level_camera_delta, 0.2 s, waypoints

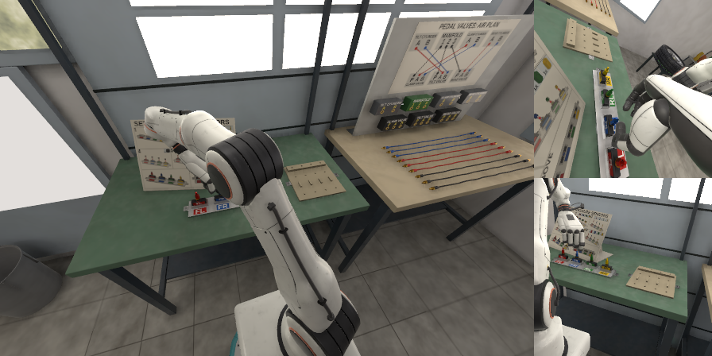R -184 538 500, 0 100 0, 94 0 -34, 16, tips 24 40 155, 24 94 157, 9 62 105, -15 57 94, -31 56 85. Base. Camera 1492, 0 70 72, 100 0 0

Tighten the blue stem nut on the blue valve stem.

R520462497500493500520t496485515i497517516m500500500r500500500l500500499 B500500500
